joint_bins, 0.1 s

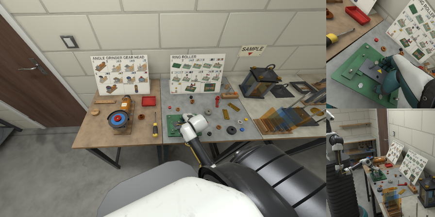R joints -16 12 118 -2 -68 25, 360 -303 33, 0 2 -100, 95 -30 -1, 63, tips 16 9 125, 22 87 126, 4 86 126, -12 85 122, -27 84 109. Torso joints 456. Base. Head -22 52. Camera 59 -32 701, 57 -23 -79, -38 -93 0

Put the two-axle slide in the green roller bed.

128 128 128 128 128 128 165 128 128 128 128 125 128 128 128 128 128 128 128 128 128 128 128 128 128 128 128 128
